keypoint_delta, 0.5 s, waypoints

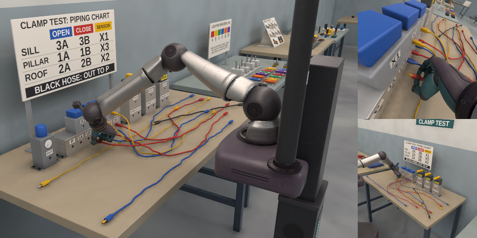R -320 646 1353, -33 93 17, 50 2 87, 3, tips 18 34 106, 18 58 108, 6 45 62, -10 43 56, -22 42 50. Base. Camera 671, 1 37 93, 100 -2 0

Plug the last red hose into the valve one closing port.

R481499510502500506498500498t501506497i501493497m500500501r500500500l500500500 B500500500
